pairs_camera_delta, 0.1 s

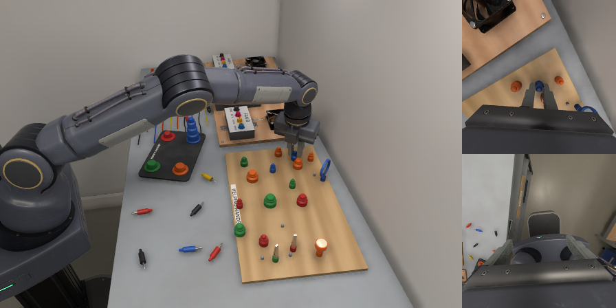R -422 121 416, 3 76 65, -90 31 -32, 110. L 184 -5 982, 10 68 73, 88 29 -39, 15. Base. Camera 671, -3 -76 -64

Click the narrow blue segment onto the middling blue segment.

R: position x=+0 y=+0 z=+0 rotation rx=+0.0 ry=+0.0 rz=-0.1 | L: position x=-2 y=-6 z=-4 rotation rx=+0.0 ry=+0.3 rz=+0.4 grip=-15 | base forward=+0 left=+0 turn_left=+0.0
